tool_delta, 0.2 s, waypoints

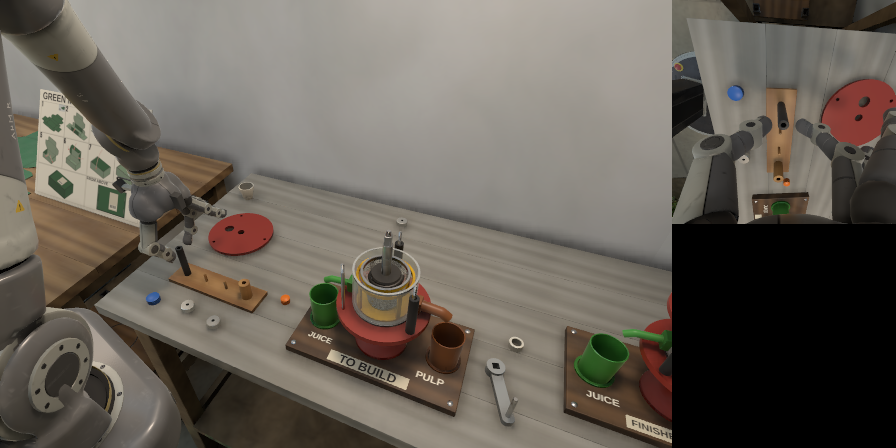R -357 559 655, 2 100 6, 42 -6 90, 32, tips 0 -29 176, 30 124 157, 0 26 178, -30 119 162. Base. Camera 658, -2 61 79, 100 3 0

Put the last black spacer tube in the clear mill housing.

R500499511500500500501t500500500i500500500m500500500r500506494 B500500500
